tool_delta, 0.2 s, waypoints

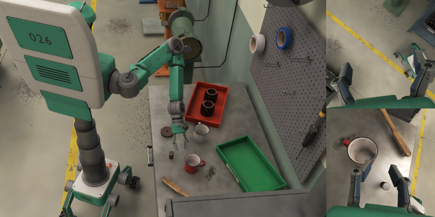R 130 1365 1052, 14 73 -67, -97 -3 -24, 40. L -647 1162 1706, 26 90 35, 81 -1 -58, 116. Base. Camera 1494, 2 71 70, 100 -2 0

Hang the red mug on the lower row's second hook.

R508493512508500497500 L500500500 B500500500
